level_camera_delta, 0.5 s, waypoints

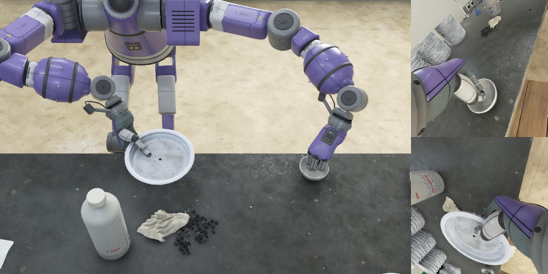R -155 903 701, 78 10 -62, -18 98 -7, 0, tips 17 41 122, 21 55 125, 6 54 123, -12 51 121. L 318 967 715, -2 100 -3, 62 4 78, 1, tips 15 -35 124, 16 -58 126, 6 -44 72, -10 -40 65. Camera 1003, 0 76 65, 100 -1 0

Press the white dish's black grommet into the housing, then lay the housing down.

R500500500500500500500t501540474i497466477m499488492r501494497 L464432498505495509499t500498500i500501500m500500500r500500500
